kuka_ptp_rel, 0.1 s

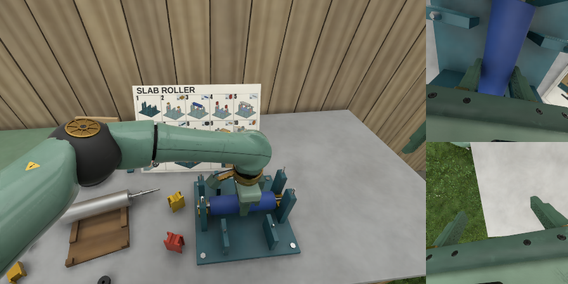R joints 140 92 -108 126 -131 141 -117, 321 -417 304, 1 0 -100, 99 15 1, 110. L joints 92 -11 -108 70 116 -86 17, 430 -115 69, -1 0 -100, 100 0 -1, 49. Torso joints 325. Base. Head -6 43. Camera 154 -8 566, 73 -7 -68, -10 -100 0

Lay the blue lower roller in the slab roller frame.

L: PTP_REL {A1 -0.03, A2 -0.03, A3 0.03, A4 -0.17, A5 0.03, A6 -0.04, A7 -0.13}
L: GRIP(63.7)
